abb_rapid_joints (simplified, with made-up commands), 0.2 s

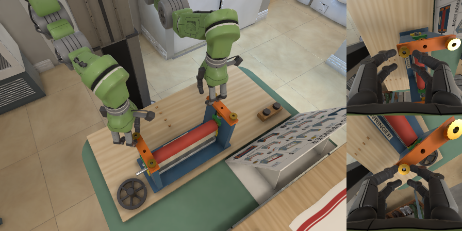R joints -6 -8 79 48 105 165 149, 514 -151 233, 0 0 -100, 78 -62 0, 21, tips 18 -18 147, 18 18 147, -18 13 145, -18 -13 145. L joints -7 -6 81 43 107 163 -77, 520 146 241, 0 0 -100, 98 -19 0, 33, tips 18 25 146, 18 -25 146, -18 -24 147, -18 24 147. Torso joints 833. Base. Camera 851 -181 800, -48 26 -83, 51 86 -3
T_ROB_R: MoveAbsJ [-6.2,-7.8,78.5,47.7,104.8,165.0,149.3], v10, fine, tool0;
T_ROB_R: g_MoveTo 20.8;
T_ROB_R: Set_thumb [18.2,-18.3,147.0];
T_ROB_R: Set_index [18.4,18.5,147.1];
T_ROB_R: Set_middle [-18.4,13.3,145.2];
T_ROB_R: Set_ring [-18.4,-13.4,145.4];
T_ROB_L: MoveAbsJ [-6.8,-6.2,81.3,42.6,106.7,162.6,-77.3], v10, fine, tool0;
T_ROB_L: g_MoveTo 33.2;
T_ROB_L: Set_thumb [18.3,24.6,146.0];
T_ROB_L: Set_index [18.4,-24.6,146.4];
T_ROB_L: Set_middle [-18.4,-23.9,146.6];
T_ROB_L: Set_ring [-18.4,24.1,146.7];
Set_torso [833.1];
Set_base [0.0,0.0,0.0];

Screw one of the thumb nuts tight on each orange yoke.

T_ROB_R: MoveAbsJ [-6.1,-7.9,79.1,47.2,104.9,165.1,150.8], v20, fine, tool0;
T_ROB_R: g_MoveTo 22.1;
T_ROB_R: Set_thumb [18.2,-19.3,147.0];
T_ROB_R: Set_index [18.4,19.5,147.1];
T_ROB_R: Set_ring [-18.4,-13.8,145.4];
T_ROB_L: MoveAbsJ [-6.5,-2.7,77.1,43.8,103.8,165.9,-51.3], v100, fine, tool0;
T_ROB_L: g_MoveTo 33.5;
T_ROB_L: Set_thumb [18.3,25.4,146.8];
T_ROB_L: Set_index [18.4,-24.7,146.3];
T_ROB_L: Set_middle [-18.4,-24.7,146.2];
T_ROB_L: Set_ring [-18.4,24.1,146.5];
Set_base [0.1,0.1,0.0];
